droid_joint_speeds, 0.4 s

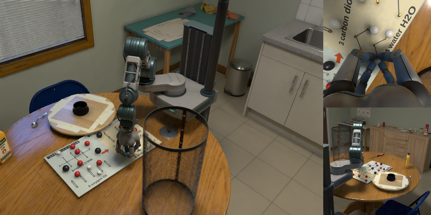R joints 35 -66 36 116 0 29 -35, 496 90 48, 0 0 -100, 39 92 0, 14, tips 0 -16 156, 17 0 156, 0 17 156, -17 0 156. Torso joints 590. Base. Camera 1195 874 1135, -61 -51 -60, -67 74 5

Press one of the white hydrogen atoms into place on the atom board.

[0.07, -0.08, 0.19, -0.09, 0.00, -0.09, 0.01, 1.00, 0.000, 0.014, -0.015, -0.015, 0.000, -0.026, 0.000, -0.016, -0.027, 0.016, 0.000, -0.027, 0.000, 0.000, 0.000, 0.000]
